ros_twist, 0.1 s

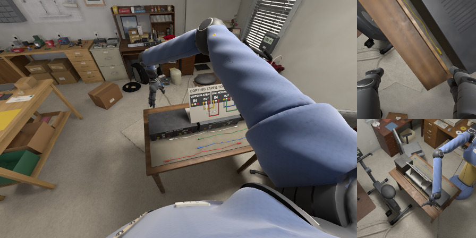R 970 -32 156, 6 -6 -100, -76 64 -9, 152, tips 0 -92 176, 15 91 178, -15 91 178. Base. Camera 136 -20 810, 65 -15 -75, -23 -97 0

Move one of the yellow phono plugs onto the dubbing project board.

twist: {linear: {x: -0.008, y: -0.076, z: -0.051}, angular: {x: -0.05, y: -0.06, z: 1.11}}
gripper: {position: 0.152}
thumb: {thumb_x: 0.000, thumb_y: 0.000, thumb_z: 0.000}
index: {index_x: 0.000, index_y: 0.000, index_z: 0.000}
middle: {middle_x: 0.000, middle_y: 0.000, middle_z: 0.000}
cmd_vel: {linear: {x: 0.000, y: 0.000}, angular: {z: 0.00}}
